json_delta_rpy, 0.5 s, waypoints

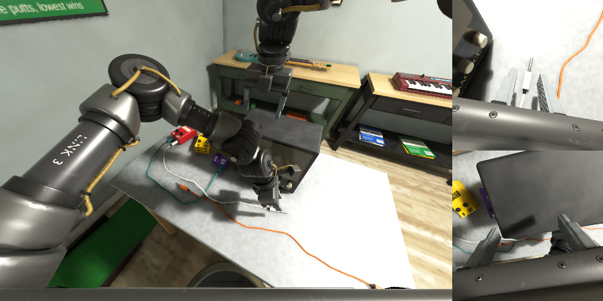R 546 -112 297, 0 0 -100, -43 -90 0, 90. L 356 -175 62, -10 -49 -87, -98 21 0, 32. Base. Camera 130 0 549, 69 0 -72, 0 -100 0

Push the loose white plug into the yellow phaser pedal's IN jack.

{"right": {"position": {"x": 4.1, "y": 2.5, "z": -0.1}, "rotation": {"roll": 0.0, "pitch": 0.0, "yaw": 0.5}}, "left": {"position": {"x": -3.5, "y": 10.0, "z": -42.1}, "rotation": {"roll": 0.0, "pitch": 0.0, "yaw": -0.5}}}
